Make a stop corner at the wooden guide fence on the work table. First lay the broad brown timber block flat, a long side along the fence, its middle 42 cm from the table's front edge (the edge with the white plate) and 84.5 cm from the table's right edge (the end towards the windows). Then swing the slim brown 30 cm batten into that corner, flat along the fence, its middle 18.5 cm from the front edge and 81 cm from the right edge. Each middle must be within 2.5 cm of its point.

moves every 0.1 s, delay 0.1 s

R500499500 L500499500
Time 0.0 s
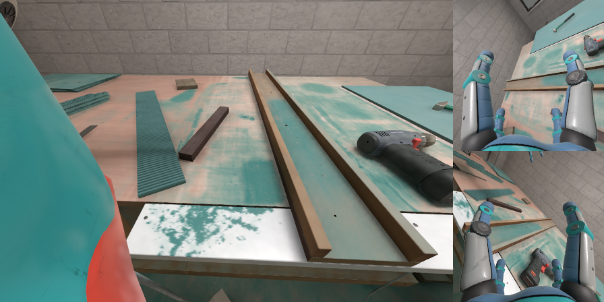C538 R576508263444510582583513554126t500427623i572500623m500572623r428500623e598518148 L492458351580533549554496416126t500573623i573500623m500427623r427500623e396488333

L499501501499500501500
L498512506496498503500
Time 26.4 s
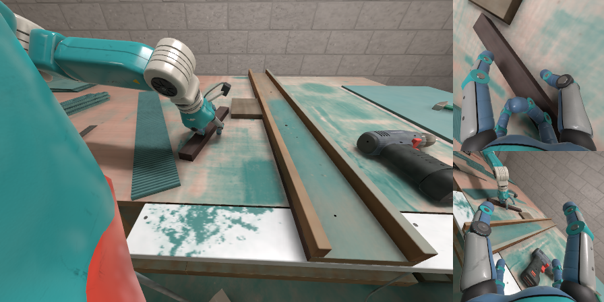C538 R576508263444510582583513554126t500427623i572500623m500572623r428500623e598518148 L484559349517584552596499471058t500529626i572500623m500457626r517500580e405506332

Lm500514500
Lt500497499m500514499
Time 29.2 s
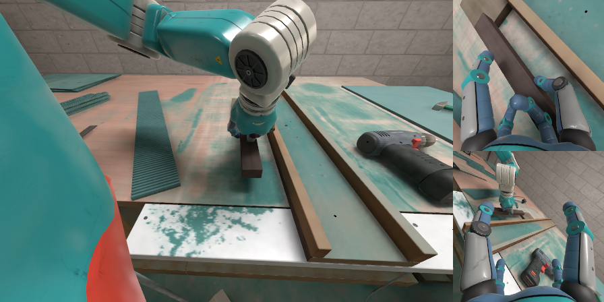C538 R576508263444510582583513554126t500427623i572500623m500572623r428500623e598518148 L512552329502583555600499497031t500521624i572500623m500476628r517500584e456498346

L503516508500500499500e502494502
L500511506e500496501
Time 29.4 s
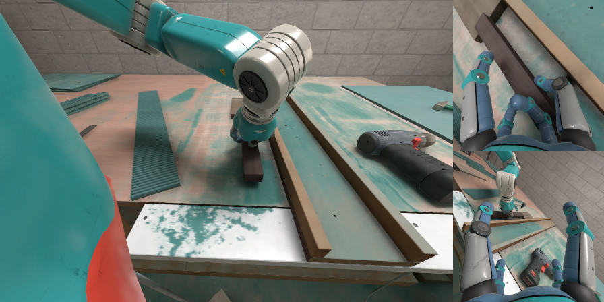C538 R576508263444510582583513554126t500427623i572500623m500572623r428500623e598518148 L513556331502583555600499497031t500521624i572500623m500476628r517500584e457496346

L499504503e500497501
L500500501
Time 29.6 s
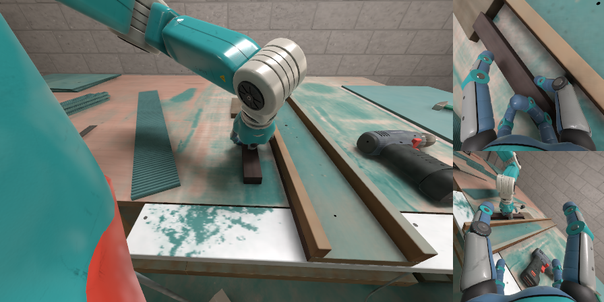C538 R576508263444510582583513554126t500427623i572500623m500572623r428500623e598518148 L513559332503583555600499497031t500521624i572500623m500476628r517500584e457495347

hold
hold
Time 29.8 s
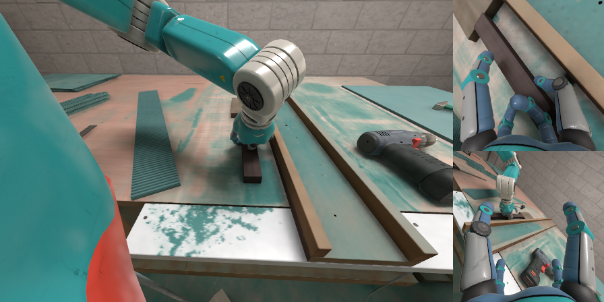C538 R576508263444510582583513554126t500427623i572500623m500572623r428500623e598518148 L513559332503583555600499497031t500521624i572500623m500476628r517500584e457495347

Lt500510500m500495500r500500495
Lt500518498m500480502
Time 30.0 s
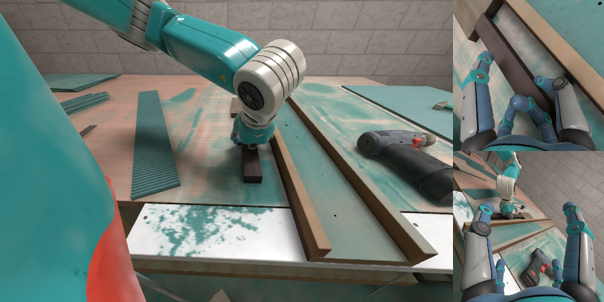C538 R576508263444510582583513554126t500427623i572500623m500572623r428500623e598518148 L514559332503583555600499497032t500521624i572500623m500476628r517500584e457495347

Lt500515497m500478502
L499499499t500508499m500478501
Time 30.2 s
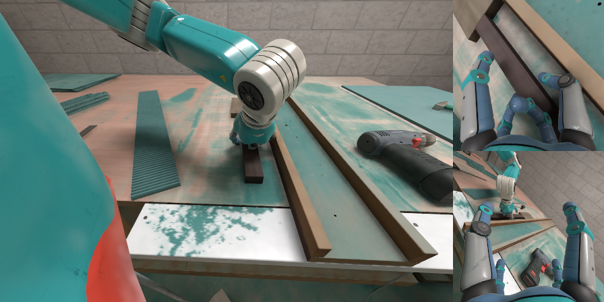C538 R576508263444510582583513554126t500427623i572500623m500572623r428500623e598518148 L514558332503583555600499497053t500533623i572500623m500467629r517500580e457495347

Lt500496501m500478498
Lt500491501m500478496
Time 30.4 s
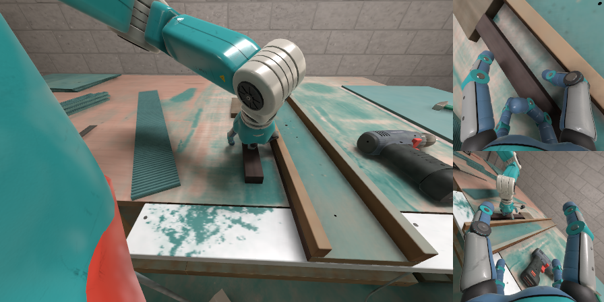C538 R576508263444510582583513554126t500427623i572500623m500572623r428500623e598518148 L514558332503583555600499497069t500536622i572500623m500454630r517500579e457495347

Lt500492501m500479495
Lm500484495
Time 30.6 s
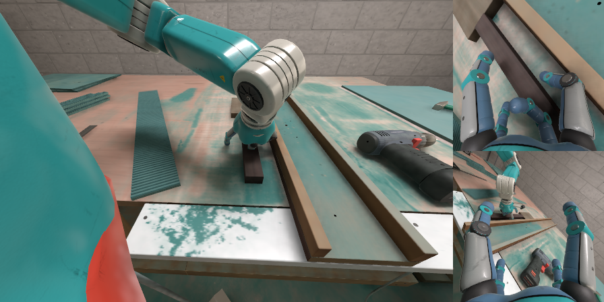C538 R576508263444510582583513554126t500427623i572500623m500572623r428500623e598518148 L514558332503583555600499497075t500532623i572500623m500444628r517500579e457495347

hold
hold
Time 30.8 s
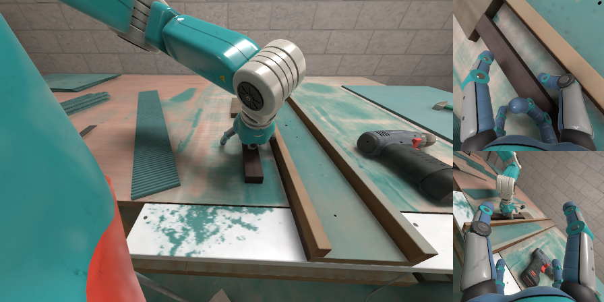C538 R576508263444510582583513554126t500427623i572500623m500572623r428500623e598518148 L513559332503583555600499497084t500528624i572500623m500431625r517500579e457495347

L500496500497500496500
L499494500494501491500
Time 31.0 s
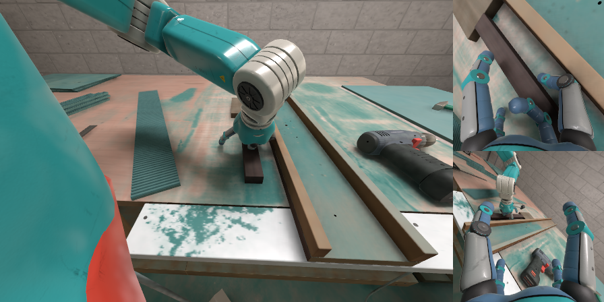C538 R576508263444510582583513554126t500427623i572500623m500572623r428500623e598518148 L513559332503583555600499497086t500528624i572500623m500429624r517500579e457495347

L498492501493501488500
L499491501492502486500
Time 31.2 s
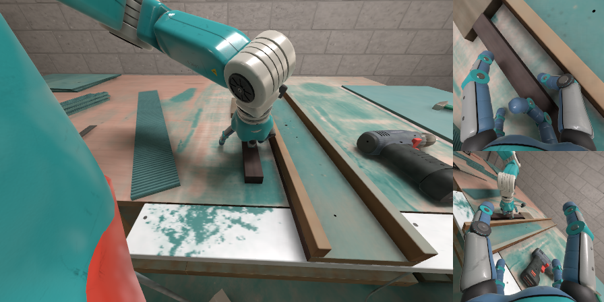C538 R576508263444510582583513554126t500427623i572500623m500572623r428500623e598518148 L514557332510586550599490497086t500528624i572500623m500428623r517500579e453493348

L500490502491502485500
L500490504491503485500
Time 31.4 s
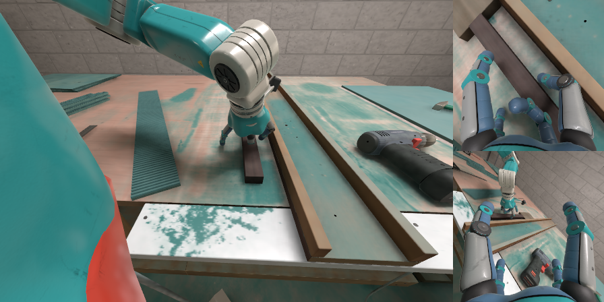C538 R576508263444510582583513554126t500427623i572500623m500572623r428500623e598518148 L514555332520587544598479496087t500528624i572500623m500428623r517500579e447492349

L500490506491503485500
L502490508491504486500
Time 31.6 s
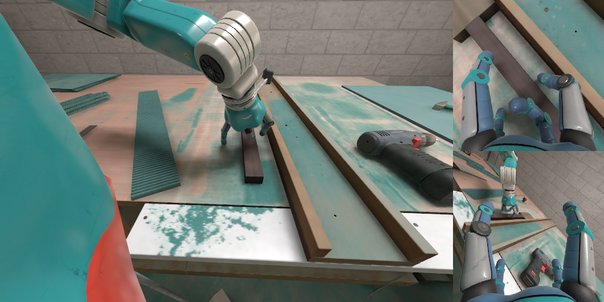C538 R576508263444510582583513554126t500427623i572500623m500572623r428500623e598518148 L514554333531587538595468496087t500528624i572500623m500428623r517500579e440489349

L509491508493504488500
L518493508495502490500
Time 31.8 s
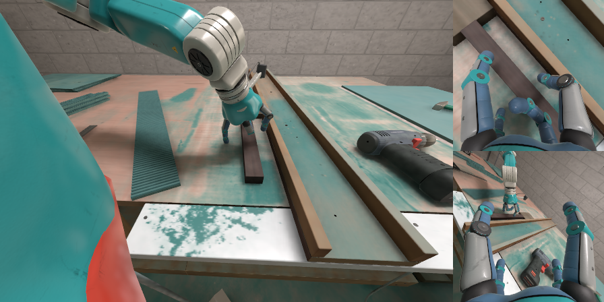C538 R576508263444510582583513554126t500427623i572500623m500572623r428500623e598518148 L516551335541586531591458496087t500528624i572500623m500428623r517500579e432486349

L528496508497501495500
L533497507
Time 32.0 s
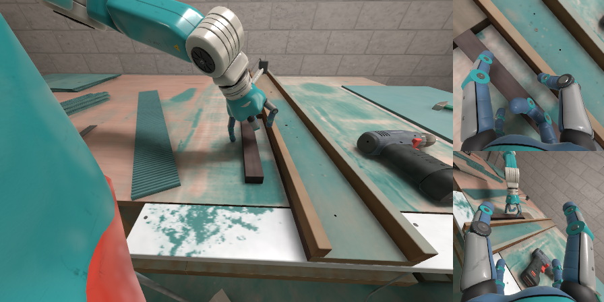C538 R576508263444510582583513554126t500427623i572500623m500572623r428500623e598518148 L520550337546584528588453497087t500528624i572500623m500428623r517500579e431485349

L532498505e529505502
L527498502500500499500e525503501
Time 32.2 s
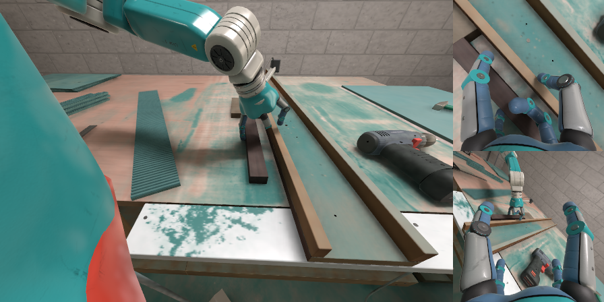C538 R576508263444510582583513554126t500427623i572500623m500572623r428500623e598518148 L528550338546584528588453497088t500528624i572500623m500426623r517500579e436487349

L520498500m500502501
L514498499m500503501
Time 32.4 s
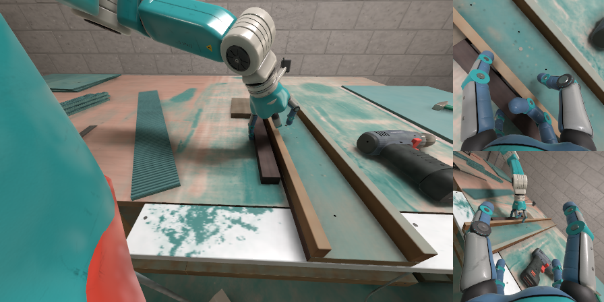C538 R576508263444510582583513554126t500427623i572500623m500572623r428500623e598518148 L533550338547584527588452497088t500528624i572500623m500426623r517500579e442488350

L507498500500500500500m500504502
Lm500510504
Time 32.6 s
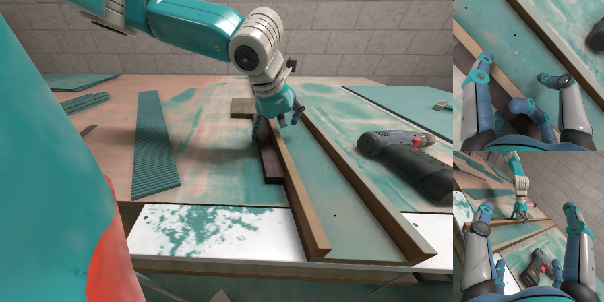C538 R576508263444510582583513554126t500427623i572500623m500572623r428500623e598518148 L536550339547584527588452497093t500528624i572500623m500422621r517500579e445488350

Lm500515506
hold
L500497499t500513500i484500503m500531505r491500517
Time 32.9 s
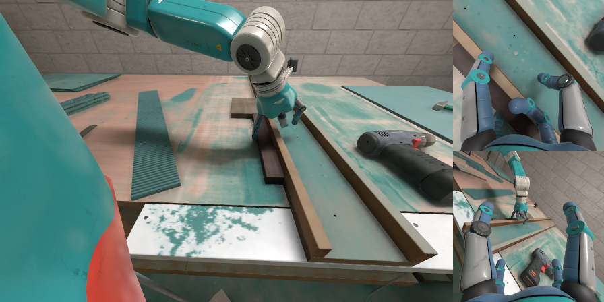C538 R576508263444510582583513554126t500427623i572500623m500572623r428500623e598518148 L536550339546584527588453497093t500528624i572500623m500421621r517500579e445488350

L492492499t500525499i481500500m500534500r455500541
L484485500t500531499i492500499m500527500r425500541
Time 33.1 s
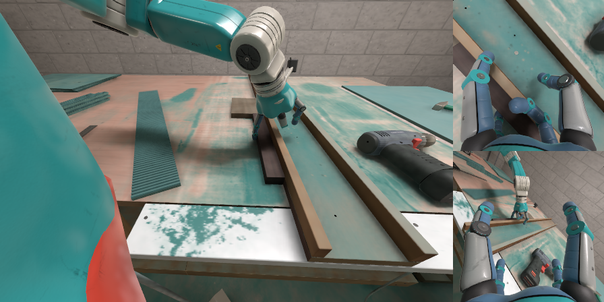C538 R576508263444510582583513554126t500427623i572500623m500572623r428500623e599518148 L535550339546585527588453497093t500531624i569500624m500424621r516500583e445488350

L484471499501501499500t500531499i510500498m500514502r422500525
L485463497502502501500t500526498i519500497m500497502r443500504
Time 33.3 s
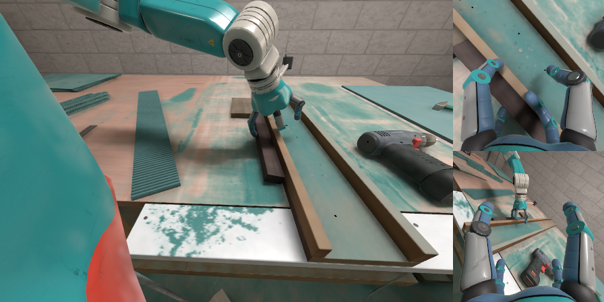C538 R576508263444510582583513554126t500427623i572500623m500572623r428500623e598518148 L532548339546584527588453497097t500550624i556500624m500440622r484500618e441486350

L483465496504505504500t500515498i515500498m500482500r468500496
L480471495507508508500t500507498m500482498
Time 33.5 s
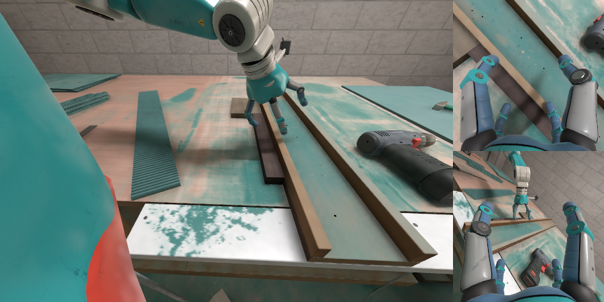C538 R576508263444510582583513554126t500427623i572500623m500572623r428500623e598518148 L529540338546584528588453495113t500569623i568500623m500443623r439500625e438481351

L479475494508509509500m500487497
L480476494509510510500
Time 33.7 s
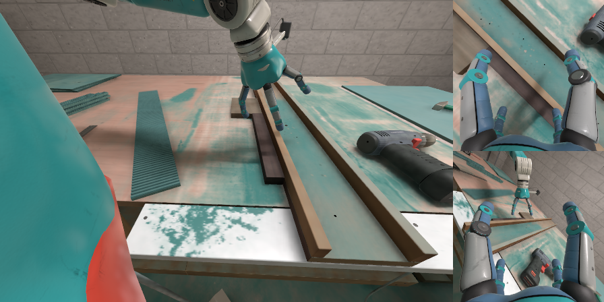C538 R576508263444510582583513554126t500427623i572500623m500572623r428500623e598518148 L525534338544585529590458487126t500575622i576500621m500431623r426500622e436476351

L480477495509510510500
L481479495508509509500m500499500
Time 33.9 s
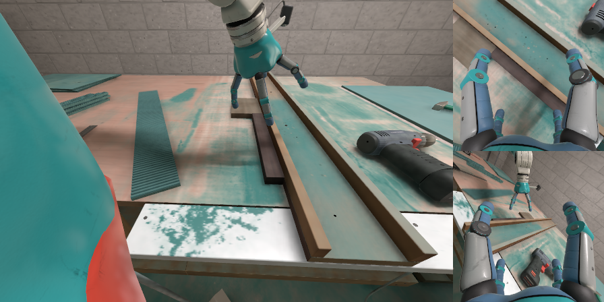C538 R576508263444510582583513554126t500427623i572500623m500572623r428500623e598518148 L520529336540586532591466478126t500576621i576500621m500425621r424500622e435471351

L484482495507508508500e496483499
L486484495506507507500e499484498
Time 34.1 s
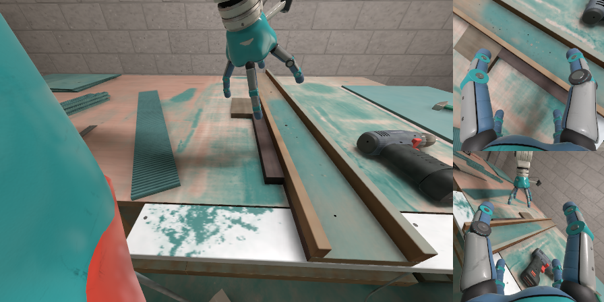C538 R576508263444510582583513554126t500427623i572500623m500572623r428500623e598518148 L516524335536586535592474470126t500576621i576500621m500424621r424500622e433467351

L488486496505505506500
L490488497504504505500
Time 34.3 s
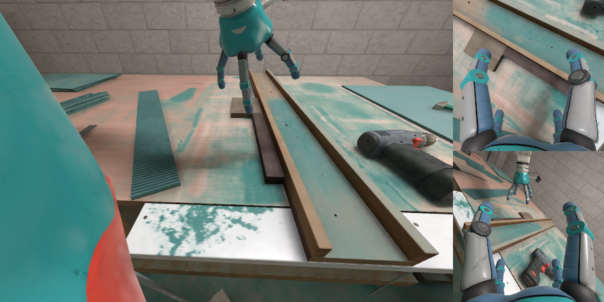C538 R576508263444510582583513554126t500427623i572500623m500572623r428500623e599518148 L514522335534587536591479465126t500576621i576500621m500424621r424500622e433463351

L494493498
L498497499501501501500
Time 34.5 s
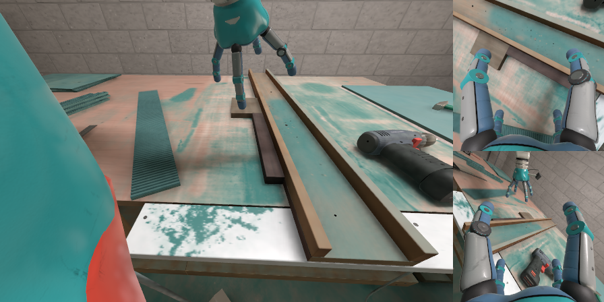C538 R576508263444510582583513554126t500427623i572500623m500572623r428500623e598518148 L511518334532587538590485460126t500576621i576500621m500424621r424500622e432461350

hold
hold
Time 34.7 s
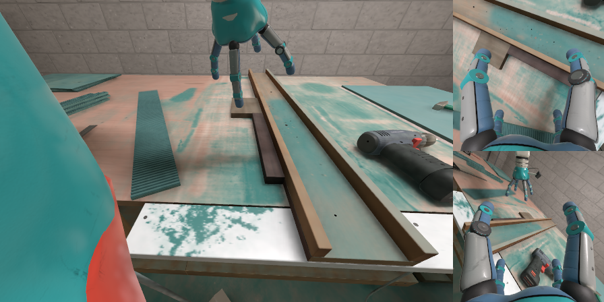C538 R576508263444510582583513554126t500427623i572500623m500572623r428500623e599518148 L510518334531587539590486459126t500576621i576500621m500424621r424500622e432461350

hold
hold
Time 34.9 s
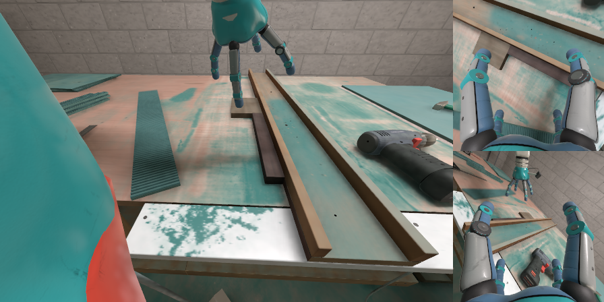C538 R576508263444510582583513554126t500427623i572500623m500572623r428500623e598518148 L510518334531587539590486459126t500576621i576500621m500424621r424500622e432461350

hold
hold
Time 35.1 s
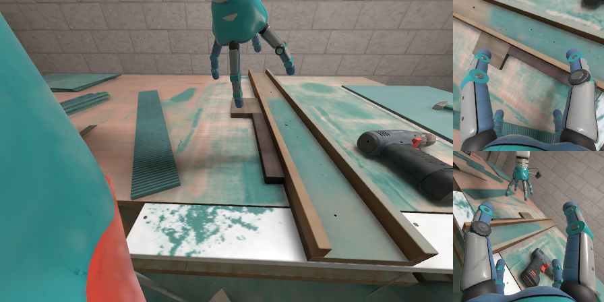C538 R576508263444510582583513554126t500427623i572500623m500572623r428500623e598518148 L510518334531587539590486459126t500576621i576500621m500424621r424500622e432461350

hold
hold
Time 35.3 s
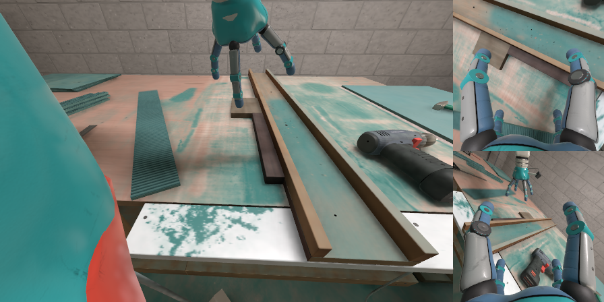C538 R576508263444510582583513554126t500427623i572500623m500572623r428500623e598518148 L511518334531587539590486459126t500576621i576500621m500424621r424500622e432461350

hold
hold
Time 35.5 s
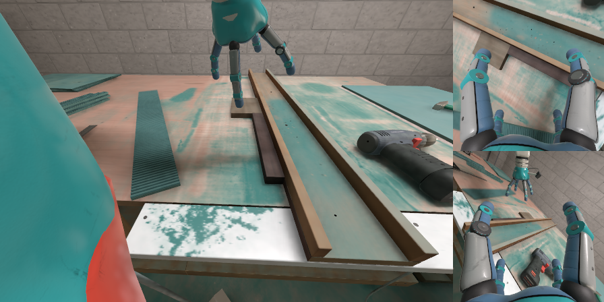C538 R576508263444510582583513554126t500427623i572500623m500572623r428500623e598518148 L511518334531587539590486459126t500576621i576500621m500424621r424500622e432461350

done
